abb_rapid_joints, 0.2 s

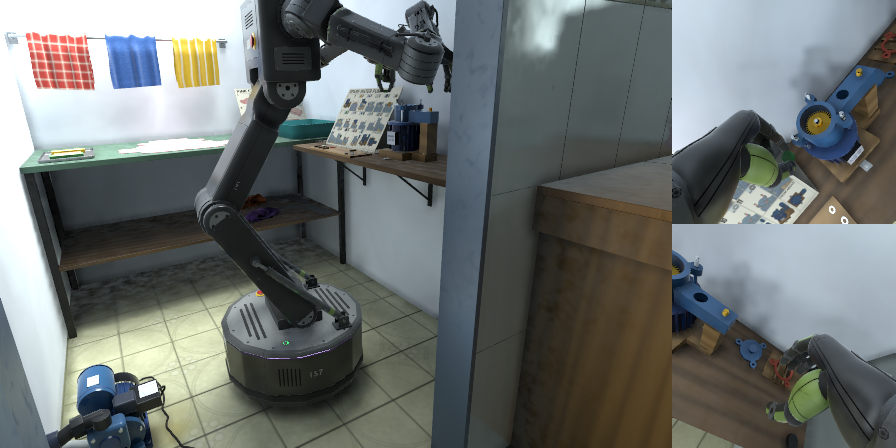R joints 52 46 -43 123 47 -93 46, 473 -184 1019, 0 0 -100, 99 14 0, 56, tips 15 11 124, 21 82 126, 4 83 126, -13 83 122, -28 85 109. L joints 64 50 -57 121 52 -87 51, 477 174 1022, -1 1 -100, -99 17 1, 4, tips 15 -35 124, 15 -65 126, 7 -44 72, -10 -40 64, -21 -39 58. Torso joints 456. Base. Camera -329 -1296 1027, 35 88 -32, 93 -38 -3
T_ROB_R: MoveAbsJ [52.2,46.1,-43.1,122.6,46.8,-92.9,46.4], vmax, fine, tool0;
T_ROB_R: g_MoveTo 56.0;
T_ROB_R: Set_thumb [14.8,11.4,124.3];
T_ROB_R: Set_index [20.9,82.2,125.8];
T_ROB_R: Set_middle [4.1,82.6,125.6];
T_ROB_R: Set_ring [-12.8,83.1,121.9];
T_ROB_R: Set_little [-27.6,84.9,108.9];
T_ROB_L: MoveAbsJ [64.1,49.6,-57.4,121.1,51.9,-86.7,51.4], vmax, fine, tool0;
T_ROB_L: g_MoveTo 3.6;
T_ROB_L: Set_thumb [14.9,-35.5,124.4];
T_ROB_L: Set_index [15.1,-64.6,125.9];
T_ROB_L: Set_middle [6.5,-43.6,71.6];
T_ROB_L: Set_ring [-9.8,-40.1,63.7];
T_ROB_L: Set_little [-20.9,-38.9,57.7];
Set_torso [455.8];
Set_base [0.0,0.0,0.0];

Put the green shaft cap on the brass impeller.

T_ROB_R: MoveAbsJ [52.1,46.1,-43.1,122.8,46.8,-92.9,46.5], vmax, fine, tool0;
T_ROB_R: g_MoveTo 55.9;
T_ROB_R: Set_thumb [14.8,11.5,124.3];
T_ROB_R: Set_index [20.9,82.0,125.8];
T_ROB_R: Set_middle [4.2,82.5,125.6];
T_ROB_R: Set_ring [-12.7,83.3,122.0];
T_ROB_R: Set_little [-27.9,85.7,109.6];
T_ROB_L: MoveAbsJ [67.5,41.6,-58.8,115.0,50.6,-89.0,50.9], vmax, fine, tool0;
T_ROB_L: g_MoveTo 0.0;
T_ROB_L: Set_thumb [15.0,-38.8,123.3];
T_ROB_L: Set_index [15.5,-60.9,124.6];
T_ROB_L: Set_middle [6.4,-43.6,71.9];
T_ROB_L: Set_ring [-9.9,-40.2,63.8];
T_ROB_L: Set_little [-21.1,-38.9,58.2];
Set_base [0.0,-0.1,0.0];
